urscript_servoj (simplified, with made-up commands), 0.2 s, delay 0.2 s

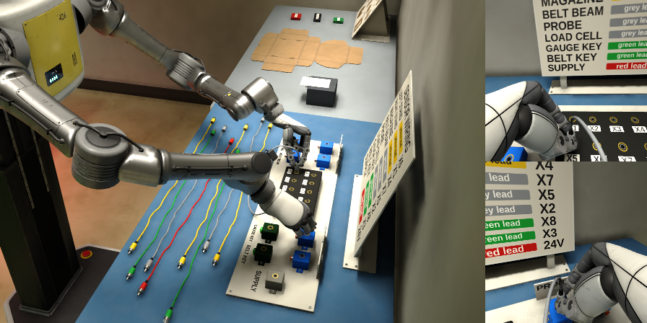R joints 66 37 -73 61 -142 42 -74, 835 -146 72, 32 42 -85, 82 -58 3, 0, tips 17 39 134, 17 63 136, 7 48 69, -11 46 62. L joints 38 28 -41 86 20 -58 81, 769 126 73, 15 -47 -87, -94 -34 2, 0, tips 16 -39 135, 17 -62 137, 7 -48 69, -11 -46 61. Torso joints 820. Base. Camera 908 -1108 926, -20 80 -57, 97 24 1
right: servoj([1.1569, 0.6527, -1.2815, 1.0720, -2.4871, 0.7351, -1.2867])
right: rq_move(255)
right: set_thumb([0.017, 0.039, 0.134])
right: set_index([0.017, 0.063, 0.136])
right: set_middle([0.007, 0.048, 0.069])
right: set_ring([-0.011, 0.046, 0.062])
left: servoj([0.6630, 0.4836, -0.7186, 1.4992, 0.3551, -1.0131, 1.4083])
left: rq_move(255)
left: set_thumb([0.016, -0.039, 0.135])
left: set_index([0.017, -0.062, 0.137])
left: set_middle([0.007, -0.048, 0.069])
left: set_ring([-0.011, -0.046, 0.061])
set_torso([0.820])
set_base([0.000, 0.000, 0.0000])

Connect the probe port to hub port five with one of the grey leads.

right: servoj([1.1533, 0.6498, -1.2830, 1.0882, -2.5326, 0.7470, -1.2549])
right: set_thumb([0.021, 0.061, 0.125])
right: set_index([0.021, 0.039, 0.126])
right: set_middle([0.007, 0.048, 0.068])
left: servoj([0.6579, 0.4816, -0.7213, 1.4984, 0.3436, -1.0098, 1.4094])
left: set_thumb([0.021, -0.066, 0.125])
left: set_index([0.022, -0.036, 0.125])
left: set_ring([-0.011, -0.047, 0.061])
set_base([0.000, 0.000, -0.0005])
